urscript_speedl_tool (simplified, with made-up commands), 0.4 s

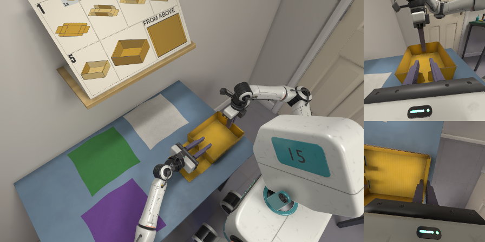R 263 931 585, 0 100 1, 75 0 66, 9. L 131 905 466, 72 26 64, 66 0 -75, 35. Base. Camera 969, 2 84 54, 100 -2 0

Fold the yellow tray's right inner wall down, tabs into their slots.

right: speedl(in_tool([-0.002, 0.000, 0.002, 0.00, -0.01, -0.02]), a=5)
right: rq_move(240)
left: speedl(in_tool([0.000, -0.001, 0.000, 0.00, 0.00, 0.00]), a=5)
left: rq_move(183)
set_base([0.000, 0.000, 0.000])
